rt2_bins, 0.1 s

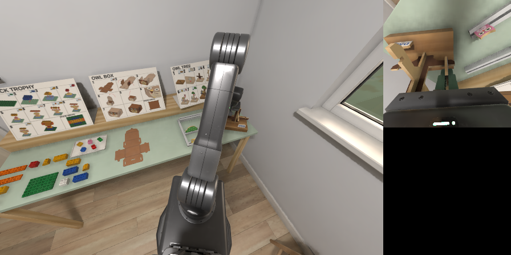R 644 -183 110, 39 -4 -92, 9 100 0, 6. Base. Camera -89 7 711, 68 7 -73, 10 -100 0

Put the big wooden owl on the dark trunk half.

0 128 128 128 128 128 128 254 128 128 128
